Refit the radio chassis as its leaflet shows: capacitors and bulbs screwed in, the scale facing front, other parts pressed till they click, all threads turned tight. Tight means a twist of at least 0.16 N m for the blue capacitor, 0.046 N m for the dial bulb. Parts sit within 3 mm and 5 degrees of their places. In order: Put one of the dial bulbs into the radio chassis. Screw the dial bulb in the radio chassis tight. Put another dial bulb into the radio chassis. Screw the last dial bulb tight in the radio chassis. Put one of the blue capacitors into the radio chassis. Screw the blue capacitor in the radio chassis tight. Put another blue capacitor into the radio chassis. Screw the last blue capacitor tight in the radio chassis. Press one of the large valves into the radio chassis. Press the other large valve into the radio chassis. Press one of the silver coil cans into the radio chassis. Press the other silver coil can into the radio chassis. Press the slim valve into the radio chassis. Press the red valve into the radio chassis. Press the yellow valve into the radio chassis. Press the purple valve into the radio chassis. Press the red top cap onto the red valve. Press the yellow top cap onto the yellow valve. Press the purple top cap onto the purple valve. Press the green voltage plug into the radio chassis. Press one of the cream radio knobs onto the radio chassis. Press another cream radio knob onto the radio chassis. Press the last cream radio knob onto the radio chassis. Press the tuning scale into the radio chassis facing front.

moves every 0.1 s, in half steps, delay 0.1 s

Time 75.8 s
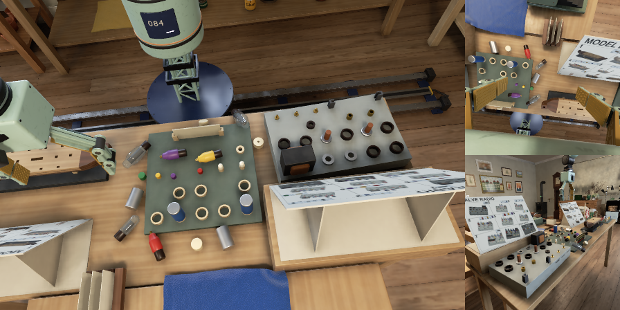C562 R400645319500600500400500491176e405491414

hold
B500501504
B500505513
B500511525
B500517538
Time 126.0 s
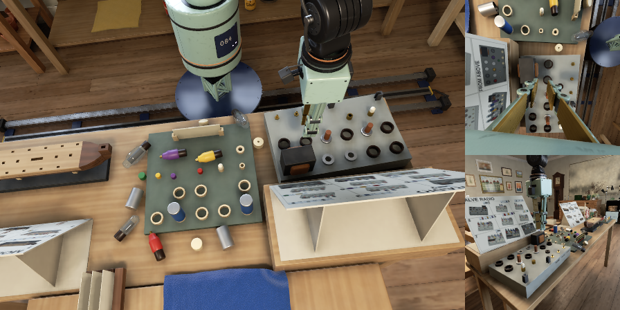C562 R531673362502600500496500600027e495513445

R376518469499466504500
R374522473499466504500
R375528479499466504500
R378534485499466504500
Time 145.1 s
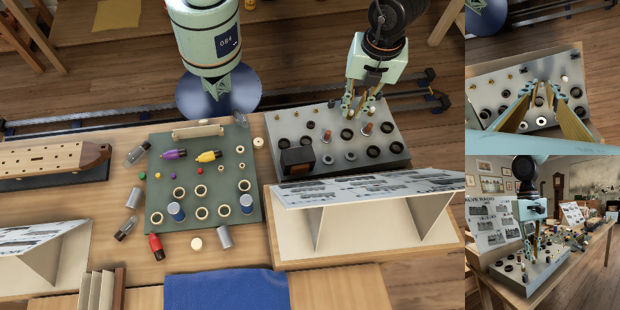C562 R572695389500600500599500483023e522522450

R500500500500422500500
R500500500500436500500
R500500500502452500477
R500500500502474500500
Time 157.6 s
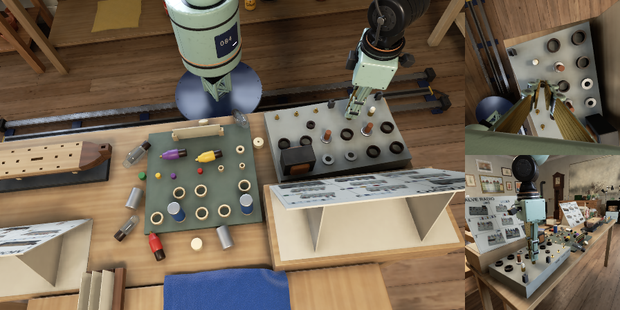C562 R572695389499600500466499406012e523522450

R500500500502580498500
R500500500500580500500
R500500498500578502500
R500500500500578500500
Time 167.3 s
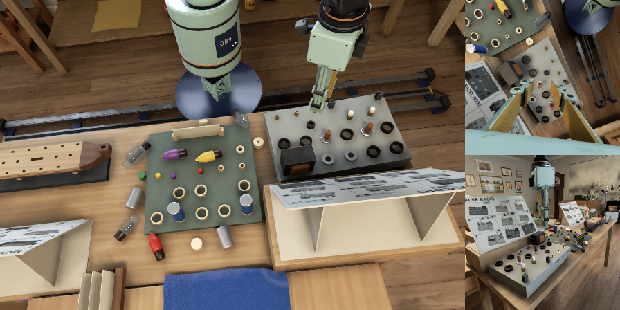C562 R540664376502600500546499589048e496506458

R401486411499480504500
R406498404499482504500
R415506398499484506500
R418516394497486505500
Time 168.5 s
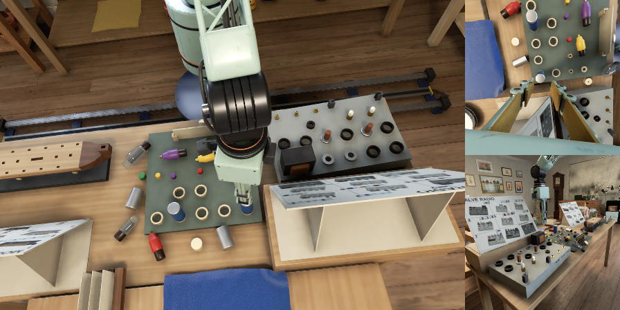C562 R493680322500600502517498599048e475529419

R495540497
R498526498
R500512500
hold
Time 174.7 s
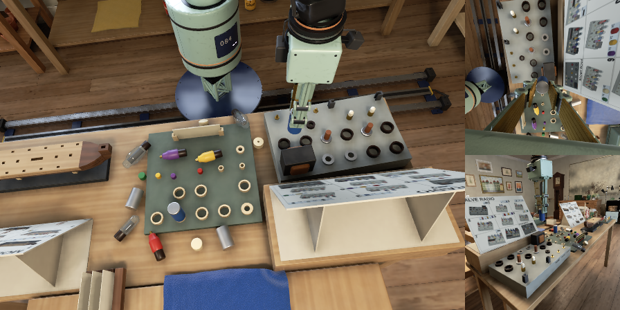C562 R524651357499600499491499400033e487507452

R531508501500436500500
R530512499502434500500
R530514499500434500500
R530516497500436500500
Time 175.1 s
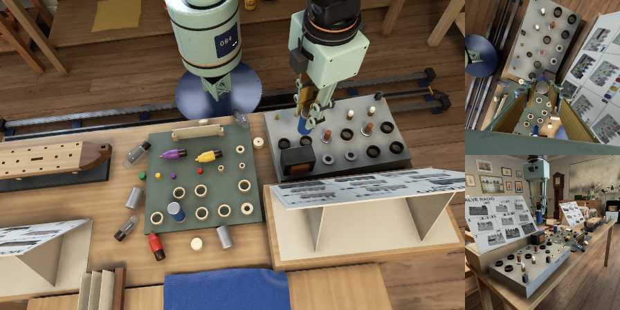C562 R531653357499600500546500411033e491509451

R532518495500436498500
R534522495500434498500
R534524495500434498500
R536528494500436500500
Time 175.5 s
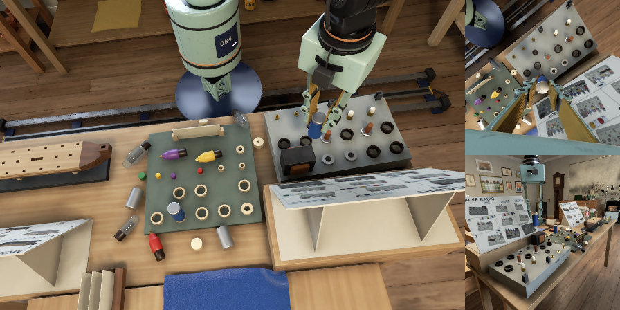C562 R538657356499600500583500445033e495512448

R533534493500436500500
R533540493500438498500
R529544493498444498500
R526546496498452498500
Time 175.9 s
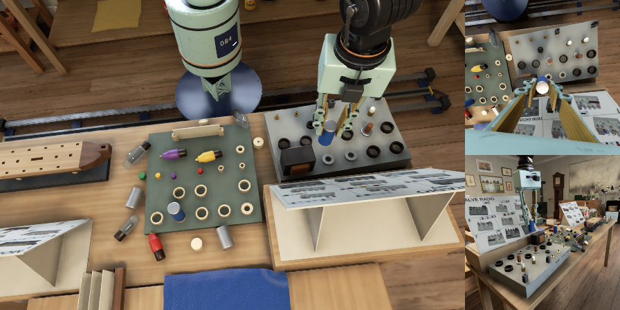C562 R545664355499600501600501491033e501517443

R520552497498462498500
R515550496500474498500
R510548498500484498500
R504542499500492498500
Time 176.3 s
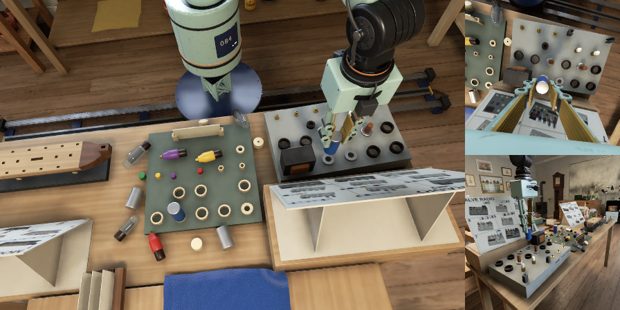C562 R550675354499600500598501521033e505522438

R500530502
R500522500
hold
R500502500
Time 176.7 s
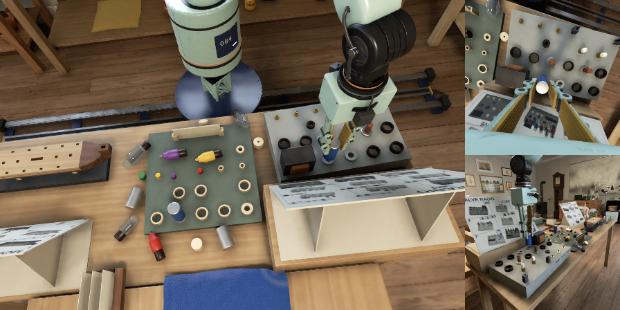C562 R551682353500600500597500524033e507525435

hold
hold
R500500500500498500500
hold
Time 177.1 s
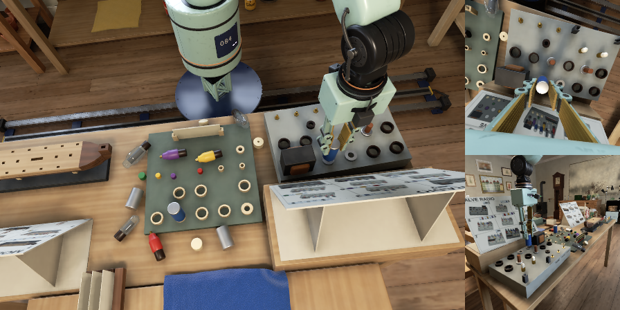C562 R551683354500600500597500524033e507525435

hold
R500498500
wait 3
R502502498
R501506496
R502508498
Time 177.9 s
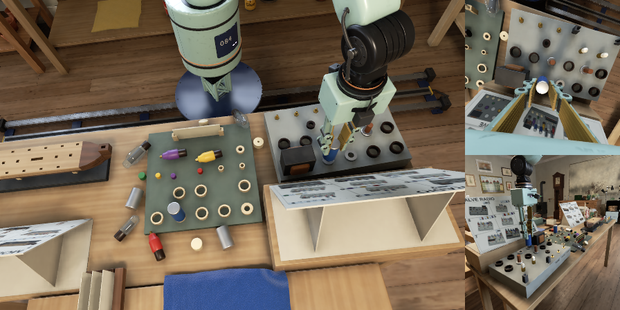C562 R551683353500600500597500525033e507525435

R500508500
R500508500
R500508500
R500506500
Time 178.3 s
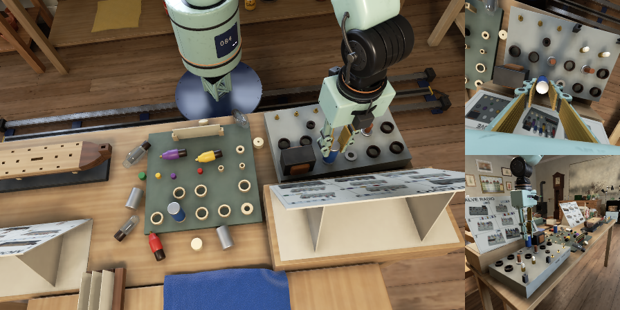C562 R551685353500600500597500525033e507526434

hold
hold
R500502500498516500500
R500502500500534500500
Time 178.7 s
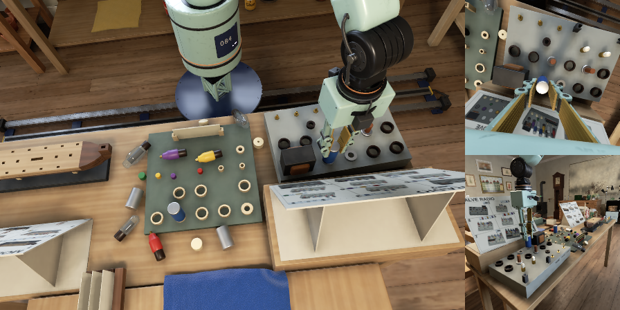C562 R551685353500600500597500523033e508526434

R500502500500554500500
R500502500500570500500
R500502502500578500500
R502502500500580500500
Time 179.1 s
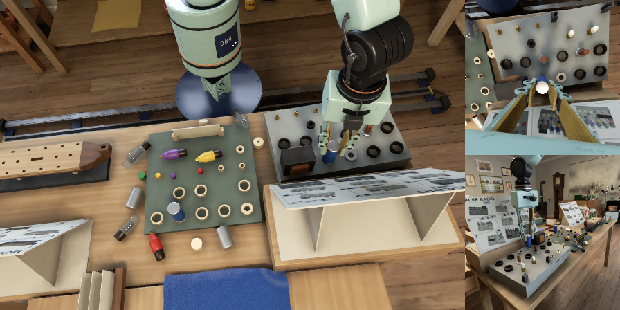C562 R551685353500600499598500479033e508526434

R502502500500578500500
R502502500500578500500
R502502500500578500500
R502502500500578498500
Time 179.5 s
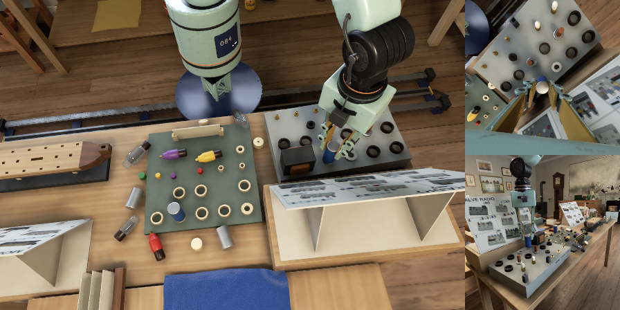C562 R551685353499600500568500426033e508526434

R502502500500580498500
R502502500498580500500
R502502500498578500500
R502502500498578498500
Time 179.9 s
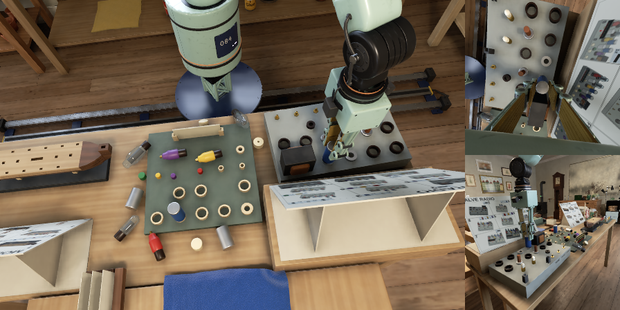C562 R551686353499600500513500401033e508526434

R502502500498578498500
R502502500498578498500
R502502500498578498500
R502502498498580498500
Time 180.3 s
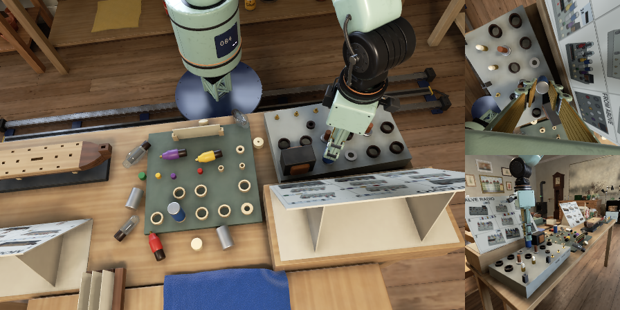C562 R551686353499600500455500411033e508526433

R502502498498580500500
R502502498498578500500
R502502498498578500500
R502502498498578500500
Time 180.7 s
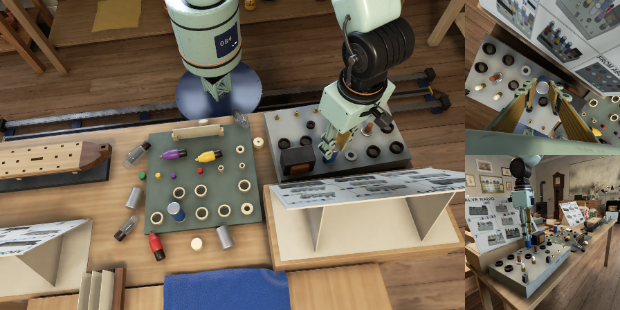C562 R551686353499600500412500453033e508526433

R502502498498578500500
R502502498498580500500
R502502498498580500500
R502502498498578500500
